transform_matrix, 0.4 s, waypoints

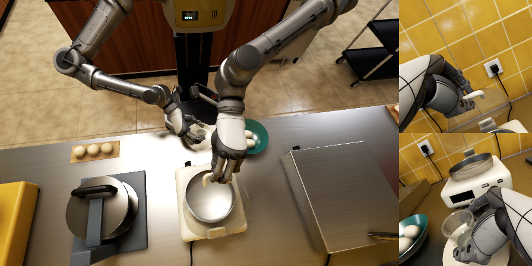R 572 -57 62, 17 81 -55, 98 -21 0, 47, tips 13 17 134, 26 80 136, 7 81 135, -11 47 60. L 812 -70 326, 50 -23 -83, -86 -1 -51, 5, tips 17 -43 134, 26 -65 135, 7 -62 135, -11 -44 66. Camera 913 -144 778, -43 10 -90, 15 99 4
right matrix: 0.114 0.978 0.175 0.572 0.541 -0.209 0.815 -0.057 0.833 0.002 -0.553 0.062; gripper: 0.047; thumb: 0.013 0.017 0.134; index: 0.026 0.080 0.136; middle: 0.007 0.081 0.135; ring: -0.011 0.047 0.060
left matrix: -0.113 -0.858 0.500 0.812 -0.973 -0.007 -0.231 -0.070 0.201 -0.513 -0.835 0.326; gripper: 0.005; thumb: 0.017 -0.043 0.134; index: 0.026 -0.065 0.135; middle: 0.007 -0.062 0.135; ring: -0.011 -0.044 0.066

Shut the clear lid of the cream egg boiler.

right matrix: 0.114 0.978 0.176 0.572 0.541 -0.209 0.814 -0.058 0.833 0.002 -0.553 0.064; gripper: 0.074; thumb: 0.012 0.005 0.134; index: 0.026 0.096 0.136; middle: 0.007 0.096 0.136; ring: -0.011 0.045 0.068
left matrix: -0.114 -0.855 0.506 0.756 -0.975 -0.002 -0.223 -0.070 0.192 -0.519 -0.833 0.268; gripper: 0.000; thumb: 0.017 -0.047 0.133; index: 0.026 -0.064 0.134; middle: 0.007 -0.060 0.134; ring: -0.011 -0.045 0.066
